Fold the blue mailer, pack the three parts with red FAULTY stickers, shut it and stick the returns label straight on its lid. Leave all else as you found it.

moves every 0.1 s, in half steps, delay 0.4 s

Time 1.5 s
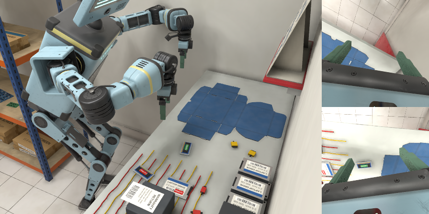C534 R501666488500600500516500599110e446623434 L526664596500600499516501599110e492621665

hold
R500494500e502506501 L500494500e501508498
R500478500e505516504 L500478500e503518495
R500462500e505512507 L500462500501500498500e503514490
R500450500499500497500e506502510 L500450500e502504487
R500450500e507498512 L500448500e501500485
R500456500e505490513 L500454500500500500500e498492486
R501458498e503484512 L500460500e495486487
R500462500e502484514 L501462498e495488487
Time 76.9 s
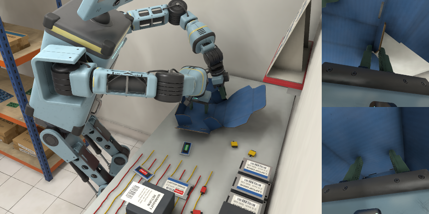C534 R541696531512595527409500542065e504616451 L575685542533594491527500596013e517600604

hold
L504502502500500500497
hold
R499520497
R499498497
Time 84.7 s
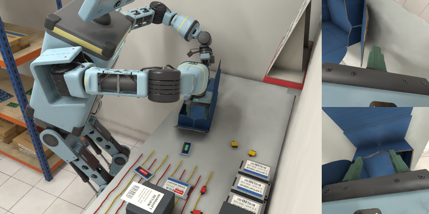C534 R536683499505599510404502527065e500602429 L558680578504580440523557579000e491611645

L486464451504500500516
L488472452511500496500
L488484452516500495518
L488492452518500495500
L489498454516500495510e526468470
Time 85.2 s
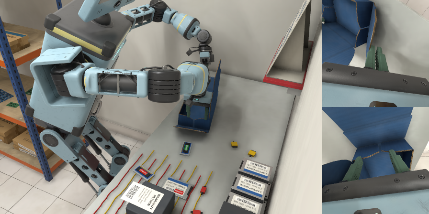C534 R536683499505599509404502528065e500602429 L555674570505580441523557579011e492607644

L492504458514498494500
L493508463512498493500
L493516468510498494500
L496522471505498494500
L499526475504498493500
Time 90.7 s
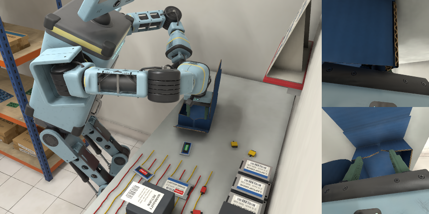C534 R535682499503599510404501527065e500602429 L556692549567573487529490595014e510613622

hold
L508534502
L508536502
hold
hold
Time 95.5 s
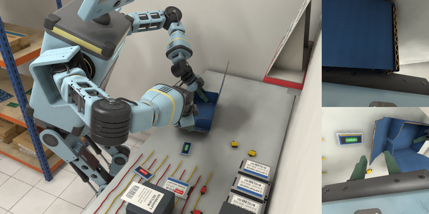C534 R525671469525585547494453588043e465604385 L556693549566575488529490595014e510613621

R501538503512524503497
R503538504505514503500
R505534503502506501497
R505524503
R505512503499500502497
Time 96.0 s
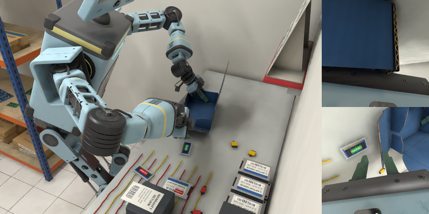C534 R524680468535580548521443579034e462610383 L556693549566575488529490595014e510613621

hold
R505504504500498500497
hold
R505504503500500500497
hold
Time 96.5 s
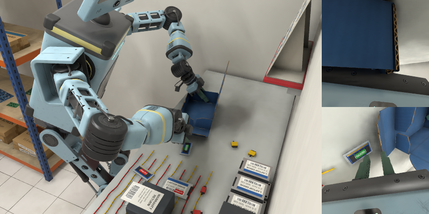C534 R524685468536580548524443578027e463612383 L556693549566575488529490595014e510613621

R505504503499500502497
hold
R505502503500498500497
hold
R505504503500500500497
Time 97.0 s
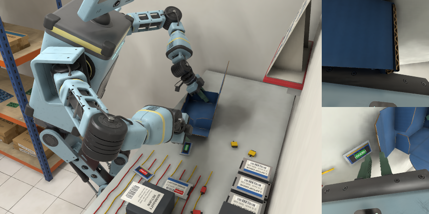C534 R524685468536580548524442578017e463612383 L556693549566575488529490595014e510613621

hold
R505502503500500500497
hold
R505502503500500500497
R504500497 L507518504504498495508
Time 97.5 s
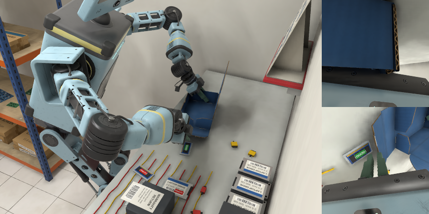C534 R524685468536580548524442578010e463612383 L556693549566575488529490595014e510613621

R501496489 L505510504504496500500
R497496483e487488494 L505502504504496502500e505492489
R495498482 L505494503
R496500485 L504494500
L502496501502500496497
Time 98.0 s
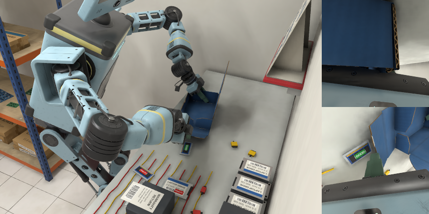C534 R524684468536580548524442578000e462612382 L556693549564576490529489595022e511612621

L500500500501500498490
L500502500500500500490
L500504500500500500493
L500506500503500499493
L501512503505498498494
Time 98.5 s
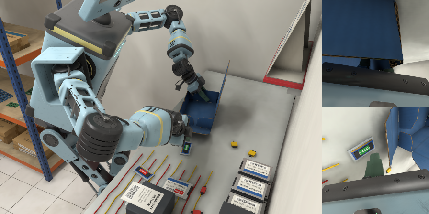C534 R523684465536580548524442578000e459611381 L557692550564576491528488595015e511610620

L501516503505498498494
L503516504508498497494
hold
hold
hold
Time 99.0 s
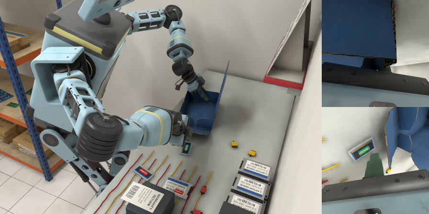C534 R523684465536580548524442578000e460611381 L556692549563576487529492595011e510611621

hold
R500500500
R498500499
hold
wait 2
L505514504511496492508
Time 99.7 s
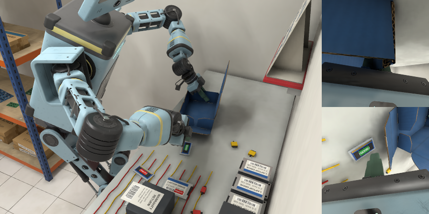C534 R523684465536580548524442578000e459611381 L556692549563576486530492595011e510611622

L507514504508498488500
L506520501506498487500
L504526500504498491508
L504532502
L504534502
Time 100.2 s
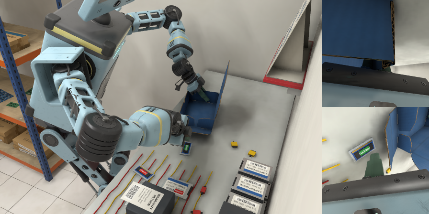C534 R523684465536580548524442578000e459611381 L557692549565575488529490595013e510612621

L504536502
L504538502502498496510
L504538502502498496507
L504536502
hold
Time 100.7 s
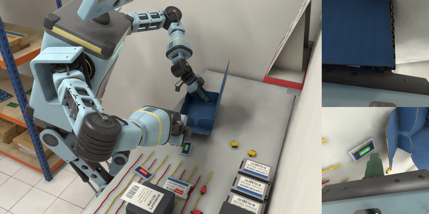C534 R522684465536580548523442578000e459611381 L557693549567573488529489595013e510613621

hold
hold
L506534501
hold
hold
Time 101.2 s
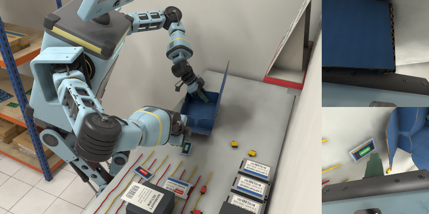C534 R522684465536580548523442578000e459611381 L557693549565575488530489595020e510613621

hold
hold
L505536503
L505538503
hold
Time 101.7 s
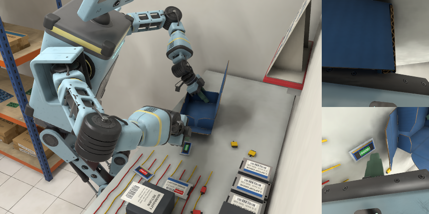C534 R522684465536580548523442578000e459611381 L557694549565575488530489595020e510613621

hold
L506538501
hold
hold
R522502520498494499500
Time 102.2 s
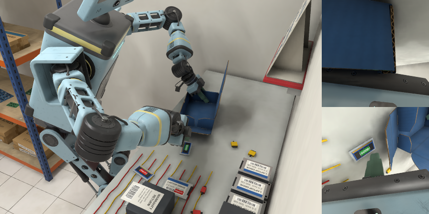C534 R522684465536580548523442578000e459611381 L557694549565575488530489595020e510613621

R538498536498490499500
R535476546
R525454545499498502508
R517450546 L505536503501496489500
R516460548500500500516e537474529
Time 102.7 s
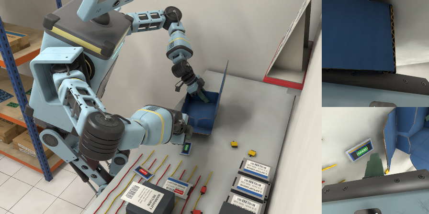C534 R526684469535580549520443579000e464610384 L557694549565575488530489595020e510613621

R516472548495500502500 L506532501
R517480546487500505516 L506528501e505522489
R517490546482500505500
R517496546482500505510 L506528501
R516502544485502504500
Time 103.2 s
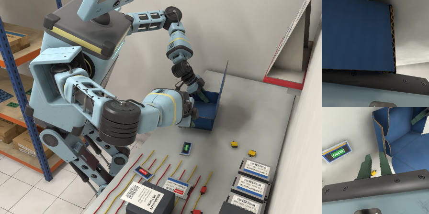C534 R530672481534581547520445581020e474604391 L557694549565575489530489595020e511613621

R516506539486502502500
R515514532487502500500
R514520527489502499500e530496544
R514526522491502496500e524502536
R512528517492502494500e519508529
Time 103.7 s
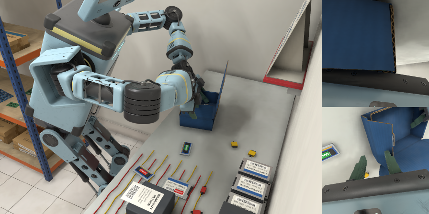C534 R533671493531589534522459588044e488600406 L557694549565575489529489595020e511612620

R511532510494504495500e515514523
R509532504495504496500e512516517
R507524499497502496500e505510507
hold
hold
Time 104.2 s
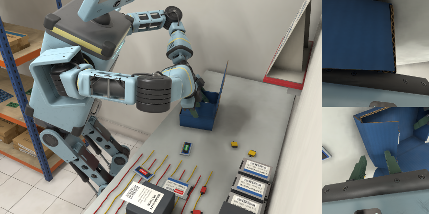C534 R535676499536589526523464591045e494600415 L557694549566575489529489595020e511612620

hold
R507514499497502496497
R511522501495504491492
R511524501495506488500
R512522499493506488500
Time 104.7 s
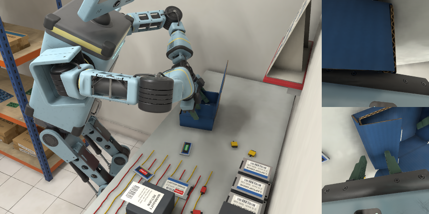C534 R536678500538589525522465591045e494602416 L557694549565575489529489595020e511612620

R510518503482504491500
R509514504469504496500e526486564
R510514503463504498500e527478576
R510518498462504497500
R510520494462502497500
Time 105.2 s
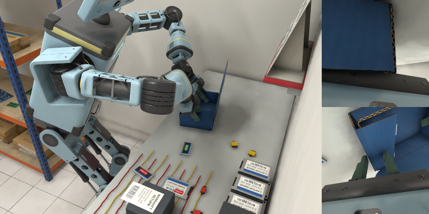C534 R537682500548586517523469592037e497605421 L557694549565575489529489595020e511612620

R511520492464500496500
R512520490468500493497
R511518487471500490491
R510520485481500489500
R508526484490498488493e503510517
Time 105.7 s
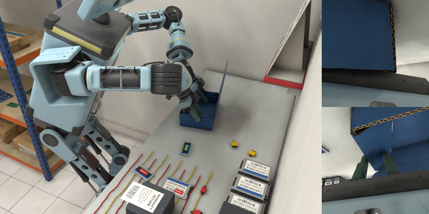C534 R539685500552584487524500597037e503602440 L557693549565575489529489595020e511612620

R505536485e502516505
R503546486497500501493e503526504
R502544483e502522501
R501538480
R499536479496502509500
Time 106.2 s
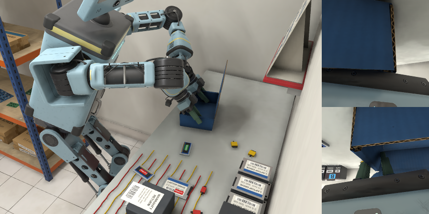C534 R540688499562575476524511597025e504603448 L557693549566575489529489595020e511612620

R500534478496502509490
hold
R500536478490504511490
R502542479490504511490
R502548477490502511490
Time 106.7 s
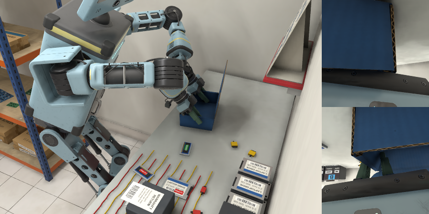C534 R540688499564574479523508597022e504603446 L557693549566575489529489595020e511612620

R502550477
hold
R502550477490504511500
hold
R503546479
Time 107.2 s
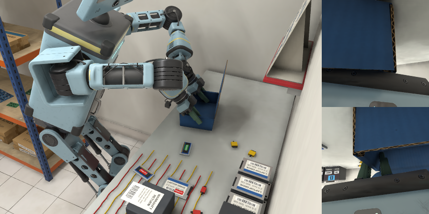C534 R540688499564574479523507597020e504604446 L557693549566575489529489595020e511612620

R503528486
R503508495
R504504497
R504504497489500508513
R505514498
R509526500492500507500e503510521
R507532499e503514517
R503532499e502518510
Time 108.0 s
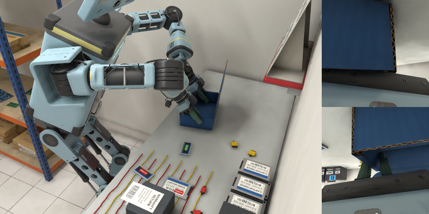C534 R541688499563575478525508597020e504603446 L557694549565575489529489595020e511612620

R500522496e501512503
R502512492499500502490
R501506489
R501502489499502502490
R501500489
